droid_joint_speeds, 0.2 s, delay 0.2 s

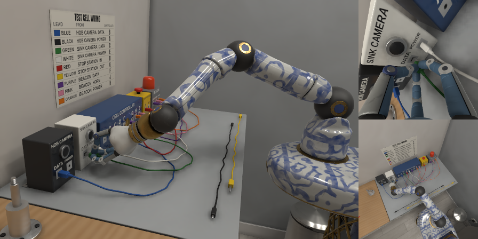R joints -5 64 45 81 60 -50 106, 736 288 51, 82 0 -57, -56 -2 -82, 6, tips 0 -7 142, 13 2 144, -12 2 144. Torso joints 525. Base. Camera 317 974 433, 23 -92 -32, -96 -26 7

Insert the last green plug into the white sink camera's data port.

[-0.01, 0.02, 0.00, -0.04, 0.01, 0.01, -0.03, 0.84, 0.000, 0.000, 0.000, 0.000, 0.000, 0.000, 0.000, 0.000, 0.000, 0.000, 0.000, 0.000, 0.00]
